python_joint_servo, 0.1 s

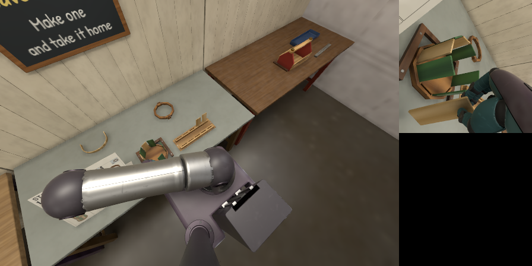R joints -67 74 -9 105 116 -41 -45, 339 184 150, -8 -46 -89, 95 -29 7, 0, tips 15 42 121, 21 56 126, 6 57 126, -10 40 66, -22 39 59. Torso joints 966. Base. Camera -9 118 1033, 37 -29 -88, -61 -79 0
arm.servo_j([-1.173, 1.286, -0.158, 1.831, 2.027, -0.710, -0.784])
arm.gripper.move(0.000)
arm.move_thumb(0.015, 0.042, 0.121)
arm.move_index(0.021, 0.056, 0.126)
arm.move_middle(0.006, 0.057, 0.126)
arm.move_ring(-0.010, 0.040, 0.066)
arm.move_little(-0.022, 0.039, 0.059)
torso.move(0.966)
base.move(0.000, 0.000, 0.000)

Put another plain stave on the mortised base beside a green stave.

arm.servo_j([-1.128, 1.334, -0.175, 1.769, 2.011, -0.696, -0.805])
arm.gripper.move(0.001)
arm.move_thumb(0.016, 0.048, 0.119)
arm.move_index(0.020, 0.051, 0.125)
arm.move_middle(0.006, 0.055, 0.125)
arm.move_little(-0.021, 0.039, 0.060)
